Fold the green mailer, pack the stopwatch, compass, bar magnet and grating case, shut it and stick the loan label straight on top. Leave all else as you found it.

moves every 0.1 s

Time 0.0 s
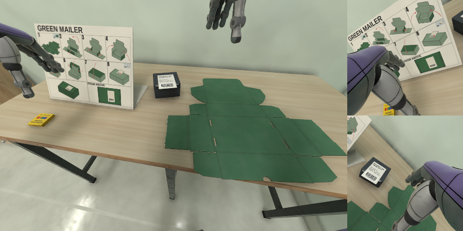C546 R526512327500600500486500599096t515488623i521606624m504606625r487607622e596498290 L421537319500600500514500401096t515512623i521394624m504394625r488393622e382527246

hold
R500498500 L500498500
R500494500e498499503 L500494500e501499503
R500489499e497497505 L500488500e502496504
R500484499e497492504 L500484500e503491504
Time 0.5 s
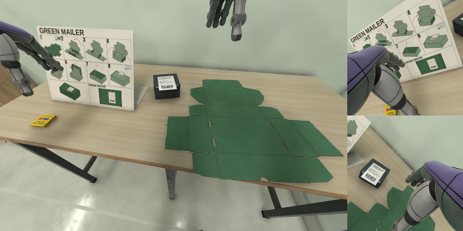C546 R526511328500600500486500599096t515488623i521606624m504606625r487607622e595500291 L421536319500600500514500401096t515512623i521394624m504394625r488393622e382528248

R500479499e496487503 L500479499e503488505
R500474500501500500500e495484503 L500474499501500500500e504486506
R500476500e496483502 L500476500e504484504
R500476500e497481500 L500477500e503481502
R500478500e498481499 L500478500e503482502
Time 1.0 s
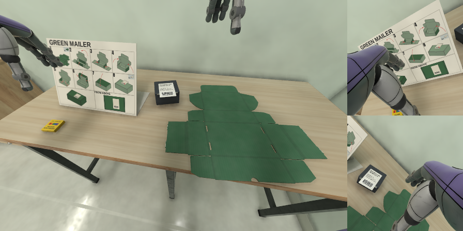C546 R526509330500600501486499599096t515488623i521606624m504606625r487607622e592502294 L420534322500600501514501401096t515512623i521394624m504394625r488393622e384531252

R500479499e498481499 L500478500e503482502
R500478499e499480498 L500478500e503480500
R500478500e499480497 L500479499e502480499
R500481499e500482497 L500481499e502482499
R500480499501500500500e500482497 L500480500501500500500e503482499
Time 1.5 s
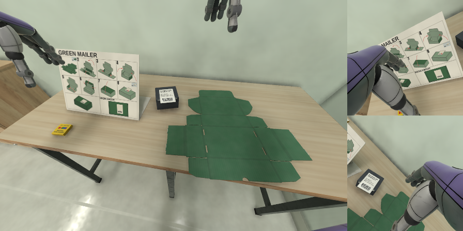C546 R525509333500600501486499599096t515488623i521606624m504606625r487607622e591504297 L420534325500600501514501401096t515512623i521394624m504394625r488393622e385533256

R500477499e500479496 L500477500e503479498
R500477500e499478495 L500477499e503478498
R500481500e500481495 L500481499e503480497
R500481499e500481495 L501481500e504481497
R500477499e500477492 L500477500e505477496
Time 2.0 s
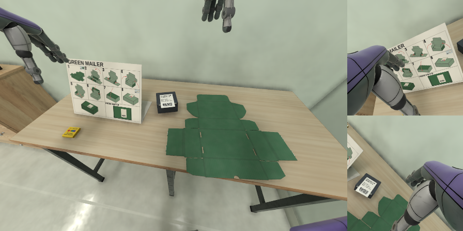C546 R524510338500600502486498599096t515488623i521606624m504606625r487607622e590505300 L419534330500600502514502401096t515512623i521394624m504394625r488393622e386535261

R500477499e500476491 L500477499e505477495
R500478500e499476490 L500478499e505477495
R500483500e500480490 L500482500e506481495
R500485501e499482490 L500485501e507483494
R500486502e498482488 L500487502e508482492
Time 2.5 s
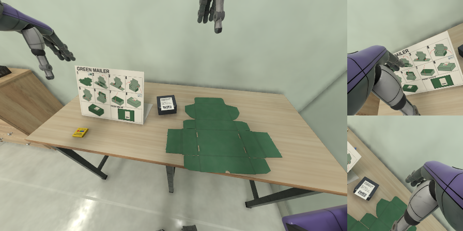C546 R523512348500600502486498599096t515488623i521606624m504606625r487607622e588506304 L418537340500600502514502401096t515512623i521394624m504394625r488393622e387537267

R500493503499500500500e498486489 L500493502499500500500e508487493
R499500503e498494494 L500500502e507496498
R499504504499500500500 L500504502499500500500
hold
L500497500
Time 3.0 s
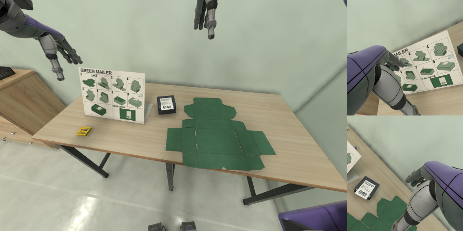C546 R522517354500600500486500599096t515488623i521606624m504606625r487607622e586507306 L417541345500600500514499401096t515512623i521394624m504394625r488393622e389538270

hold
R501498498
B500499500
B500496498
B500492496
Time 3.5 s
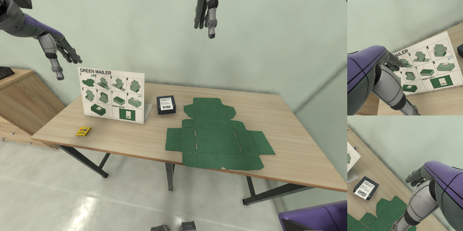C546 R522516353500600500486500599096t515488623i521606624m504606625r487607622e586507306 L417541345501600500514500401096t515512623i521394624m504394625r488393622e389538270

B499487495
B499482493
B499478491
B499475490
B499472489
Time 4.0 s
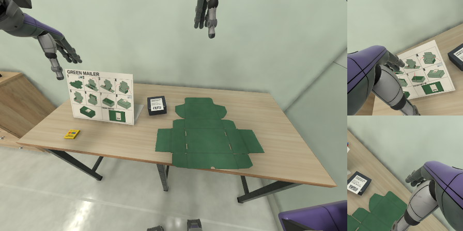C546 R522516353500600500486500599096t515488623i521606624m504606625r487607622e585507306 L417541345500600500514500401096t515512623i521394624m504394625r488393622e388538270

B499469488
B498466486
B498464485
L501499499 B498464485
B498463485
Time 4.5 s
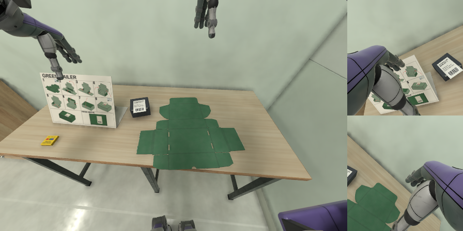C546 R522516353500600500486500599096t515488623i521606624m504606625r487607622e584507306 L417540345500600500514500401096t515512623i521394624m504394625r488393622e387538269

B498463485
B499464486
B499464486
B499466487
B498470488
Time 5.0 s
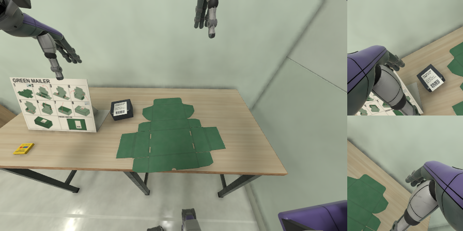C546 R522516353500600500486500599096t515488623i521606624m504606625r487607622e584507306 L417540345500600500514500401096t515512623i521394624m504394625r488393622e387538269

B498473489
L498500499500500500500 B499476490
B499479491
B499483493
B500488495
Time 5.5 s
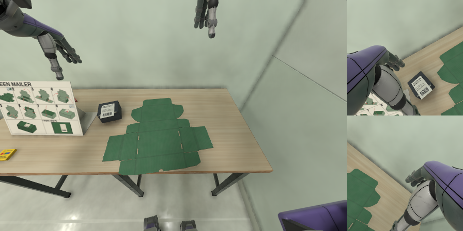C546 R522516353500600500486500599096t515488623i521606624m504606625r487607622e586507305 L417541345500600500514500401096t515512623i521394624m504394625r488393622e389538270

B500493497
hold
hold
hold
hold
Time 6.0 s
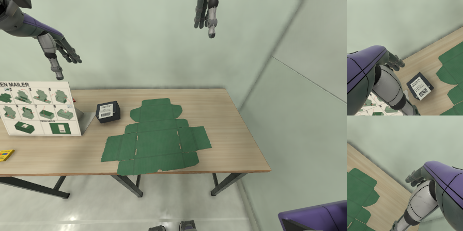C546 R522516353500600500486499599096t515488623i521606624m504606625r487607622e587507306 L417540345500600500514500401096t515512623i521394624m504394625r488393622e390538270

hold
hold
Lr500502500
Li501500500m501500500r500520501
Li502500500r501551487
Li502500500m502500500r502562457
